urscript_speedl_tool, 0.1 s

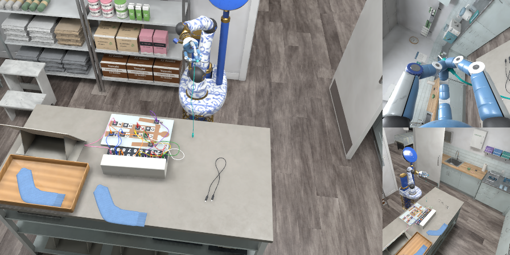R 43 1124 1407, 31 8 -95, -2 100 8, 1, tips 0 -6 143, 10 1 144, -10 0 144. Base. Camera 1796, 1 76 65, 100 -1 0

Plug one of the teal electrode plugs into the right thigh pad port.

speedl(in_tool([0.004, 0.142, 0.005, 0.00, 0.00, 0.00]), a=5)
rq_move(225)
set_thumb([0.000, 0.000, 0.000])
set_index([0.000, 0.000, 0.000])
set_middle([0.000, 0.000, 0.000])
set_base([0.000, 0.000, 0.00])
